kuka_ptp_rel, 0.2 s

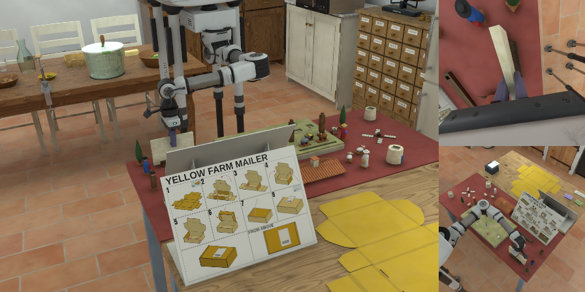R joints -8 94 94 108 88 85 -8, 573 -347 84, 0 -1 -100, -100 3 0, 12. Torso joints 637. Base. Camera 2059 -751 847, -82 33 -46, 40 92 -5

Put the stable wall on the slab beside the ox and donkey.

PTP_REL {A1 -0.10, A2 0.01, A3 -1.20, A4 0.04, A5 -0.36, A6 1.13, A7 0.01}
GRIP(0.3)
